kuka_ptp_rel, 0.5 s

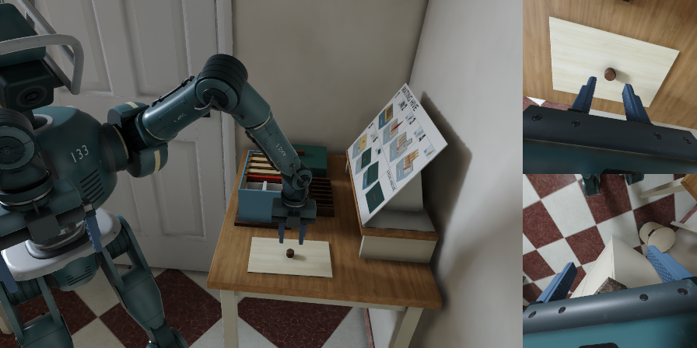R joints 124 27 -88 106 -56 98 -98, 347 -63 343, 0 0 -100, 0 100 0, 110. L joints 131 11 141 110 45 33 60, 348 464 71, 0 0 -100, 72 70 0, 42. Torso joints 364. Base. Camera 844 -97 762, -62 56 -54, 66 75 1

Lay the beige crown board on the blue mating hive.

R: PTP_REL {A1 -0.05, A2 -0.06, A3 -0.04, A4 -0.01, A5 -0.05, A6 -0.04, A7 0.01}
L: PTP_REL {A1 -1.82, A2 1.58, A3 1.53, A4 -0.92, A5 0.21, A6 -1.71, A7 -0.33}
